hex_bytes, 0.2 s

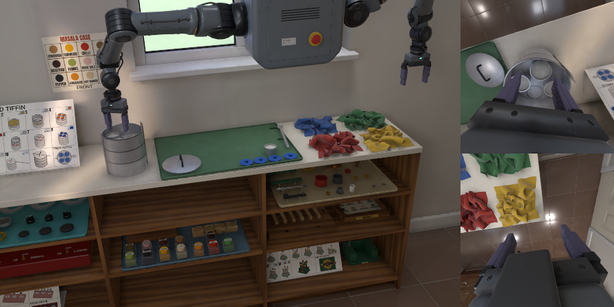R 775 697 2005, 0 100 0, 98 0 22, 94. L -493 769 1786, 0 100 0, -97 0 26, 63. Base. Camera 1822, -2 45 89, 100 4 0

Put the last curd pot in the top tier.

8008008008008008000007396777AA7F98017FE546800800800
